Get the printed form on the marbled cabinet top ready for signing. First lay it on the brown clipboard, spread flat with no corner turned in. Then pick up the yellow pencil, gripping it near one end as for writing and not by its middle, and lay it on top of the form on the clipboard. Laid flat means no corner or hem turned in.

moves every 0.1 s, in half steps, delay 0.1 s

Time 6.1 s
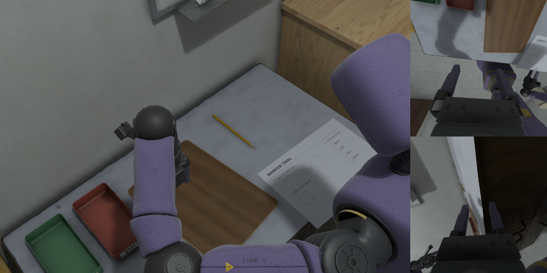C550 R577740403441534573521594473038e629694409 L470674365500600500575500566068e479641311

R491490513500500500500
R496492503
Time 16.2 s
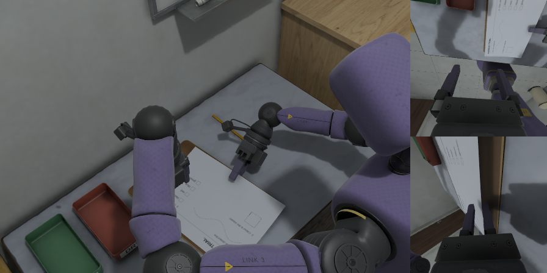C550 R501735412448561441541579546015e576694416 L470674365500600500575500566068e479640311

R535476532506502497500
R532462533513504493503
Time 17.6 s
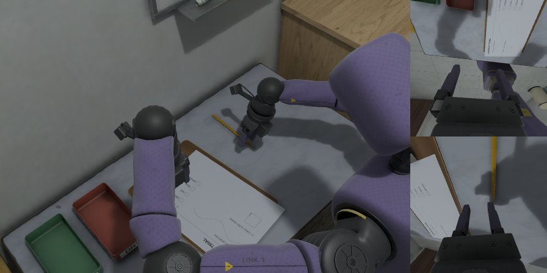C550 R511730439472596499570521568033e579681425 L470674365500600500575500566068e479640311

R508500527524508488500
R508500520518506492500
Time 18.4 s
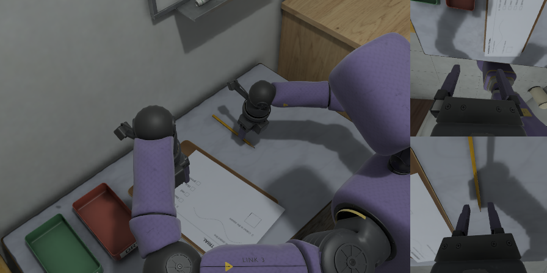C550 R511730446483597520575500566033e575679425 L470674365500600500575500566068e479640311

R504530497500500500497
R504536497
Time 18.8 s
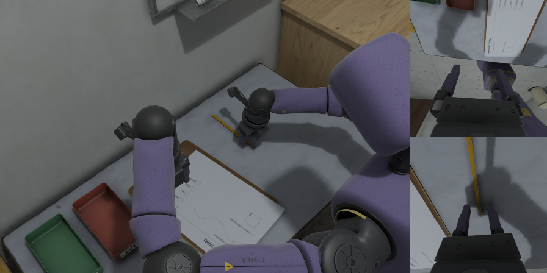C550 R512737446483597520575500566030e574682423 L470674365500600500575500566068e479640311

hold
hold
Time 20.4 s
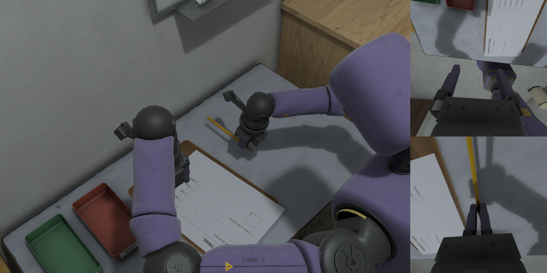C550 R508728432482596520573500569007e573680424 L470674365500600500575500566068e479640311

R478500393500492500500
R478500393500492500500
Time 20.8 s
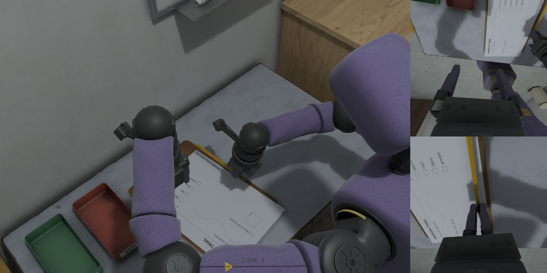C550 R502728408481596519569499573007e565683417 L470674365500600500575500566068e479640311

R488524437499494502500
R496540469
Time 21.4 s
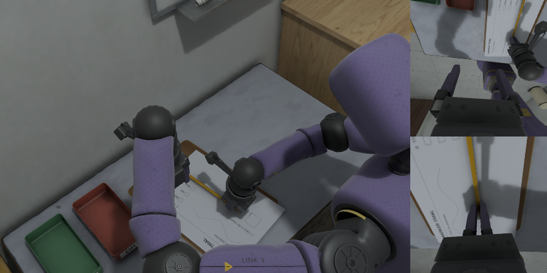C550 R499737394481597517566500575007e559688409 L470674365500600500575500566068e479640311

R504498502
hold
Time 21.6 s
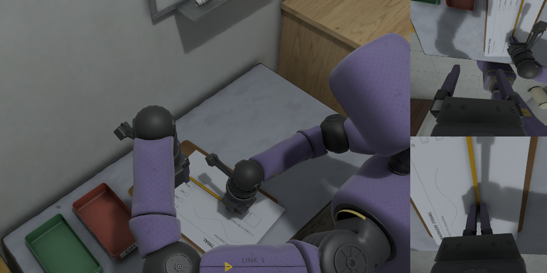C550 R499738394480597517566500575007e560689408 L470674365500600500575500566068e479640311

hold
hold
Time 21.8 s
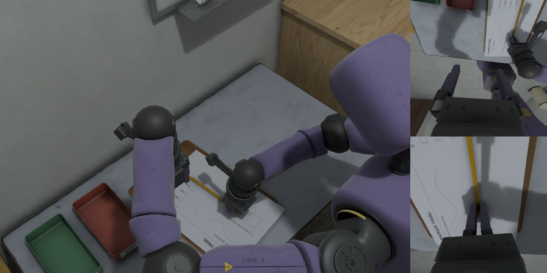C550 R499738394481597517566500575007e560689409 L470674365500600500575500566068e479640311

hold
R502498501
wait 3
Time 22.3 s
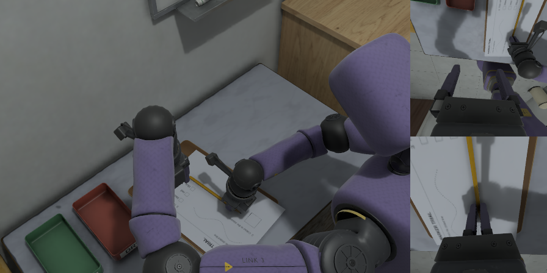C550 R499738394481597517566500575007e560689409 L470674365500600500575500566068e479640311

R503498499500500500519
hold
hold
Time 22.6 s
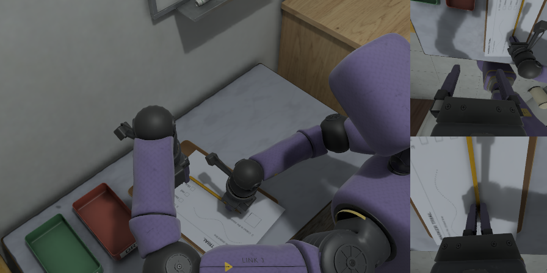C550 R499738394481597517566500575009e560689409 L470674365500600500575500566068e479640311

hold
R503490499
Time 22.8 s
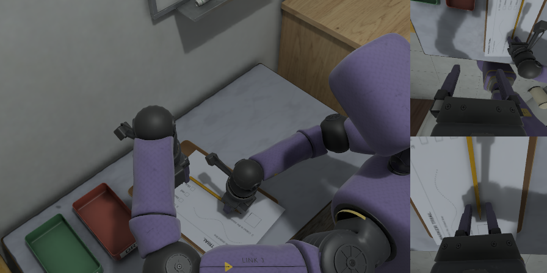C550 R499738394481597517566500575026e560688409 L470674365500600500575500566068e479640311

R503472499
R505446498500500504511
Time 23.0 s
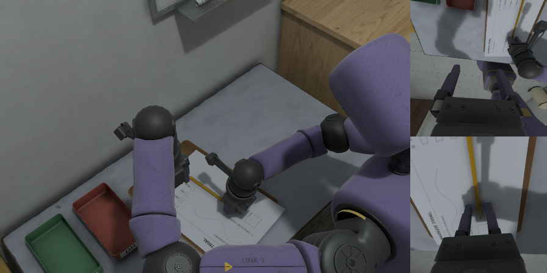C550 R499738394481597517566500575026e559688409 L470674365500600500575500566068e479640311

R510422498502500510500e508484520
R519406499504500518533
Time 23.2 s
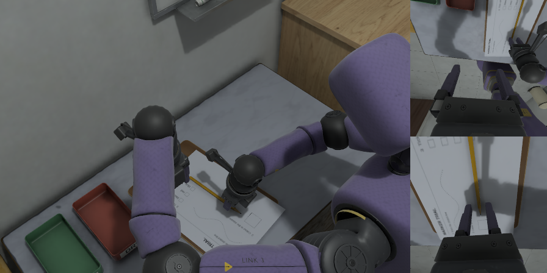C550 R499732394479596517566501575026e560687410 L470674365500600500575500566068e479640311

R525402495506500526500
R526414494506500528522e520476531
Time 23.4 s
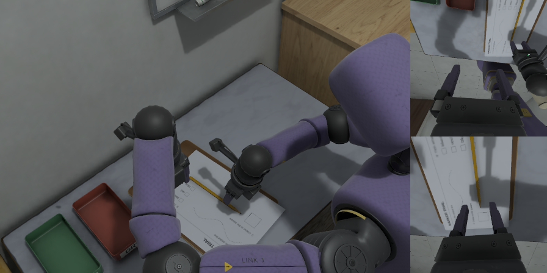C550 R501722394473594519566504575047e561685413 L470674365500600500575500566068e479640311

R521438495505500521500e514474525
R513464498503500511500e505478516
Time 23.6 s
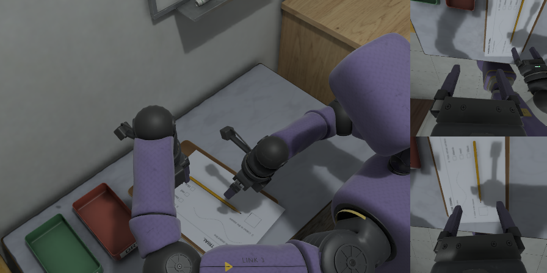C550 R503712393463591521565509575068e564682417 L470673365500600500575500566068e479640311

R505486498500500504500e501488507
R503496499
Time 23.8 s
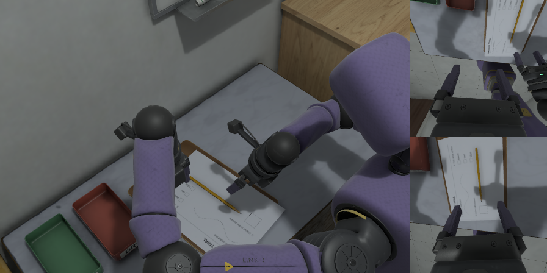C550 R505708393459588522564511576068e564680419 L470674365500600500575500566068e479640311

hold
hold
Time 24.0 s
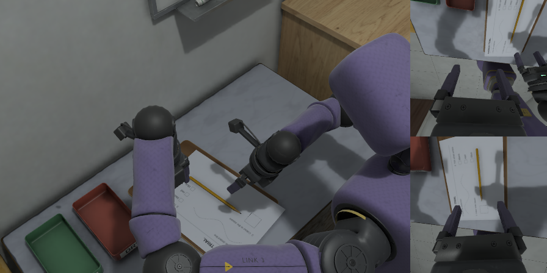C550 R505708393458588522564512576068e565679419 L470674365500600500575500566068e479640311

hold
hold
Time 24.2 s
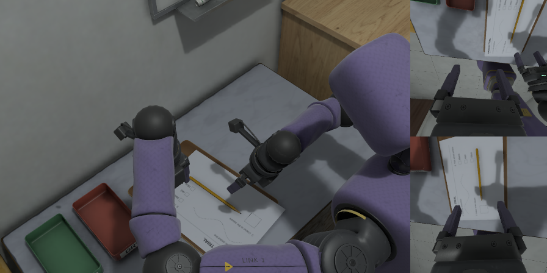C550 R505707393458588522564512576068e565679419 L470674365500600500575500566068e479640311

hold
hold
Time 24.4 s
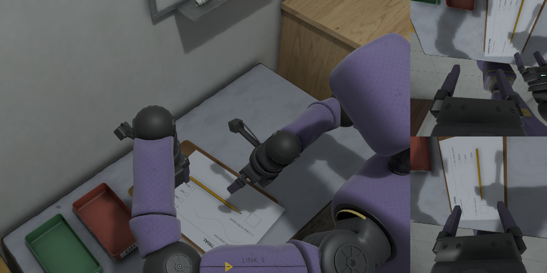C550 R505708393458588522564512576068e565679419 L470674365500600500575500566068e479640311

hold
hold
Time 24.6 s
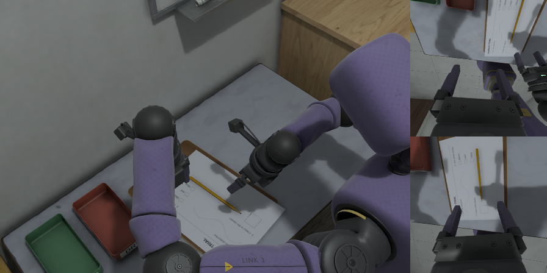C550 R505708393458588522564512576068e565679419 L470674365500600500575500566068e479640311

done
